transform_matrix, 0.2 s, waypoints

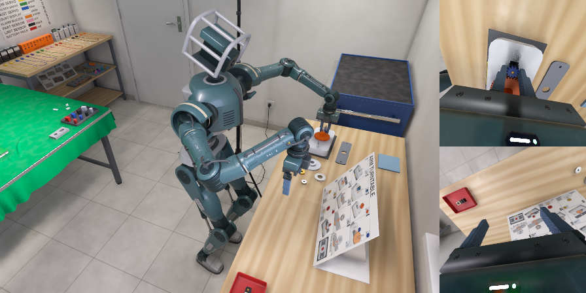R 487 -252 317, 0 0 -100, 0 100 0, 110. L 442 470 68, -1 0 -100, 100 5 -1, 25. Base. Camera 669 -992 1037, -42 67 -61, 86 51 -3
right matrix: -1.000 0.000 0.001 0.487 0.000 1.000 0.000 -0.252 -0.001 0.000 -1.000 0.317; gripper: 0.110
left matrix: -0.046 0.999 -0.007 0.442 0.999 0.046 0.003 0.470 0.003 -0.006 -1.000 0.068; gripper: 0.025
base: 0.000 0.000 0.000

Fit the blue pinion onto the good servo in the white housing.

left matrix: -0.037 0.999 -0.006 0.442 0.999 0.037 0.003 0.470 0.003 -0.006 -1.000 0.068; gripper: 0.065
